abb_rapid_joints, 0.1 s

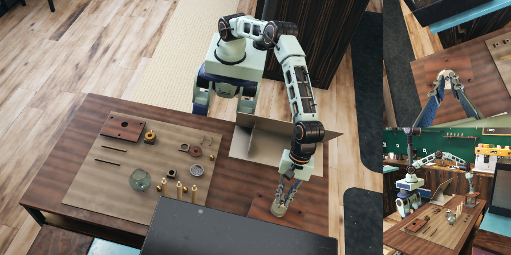R joints -37 56 -17 57 5 52 31, 689 307 1029, 31 -3 -95, -9 -100 0, 16. Torso joints 446. Base. Camera 1271 115 2060, -61 -14 -78, -25 97 1
MoveAbsJ [-36.8,56.2,-16.9,57.3,5.0,52.3,31.5], vmax, fine, tool0;
g_MoveTo 16.4;
Set_torso [445.7];
Set_base [0.0,0.0,0.0];

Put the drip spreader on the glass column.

MoveAbsJ [-36.7,55.4,-17.0,56.9,4.9,53.4,31.4], vmax, fine, tool0;
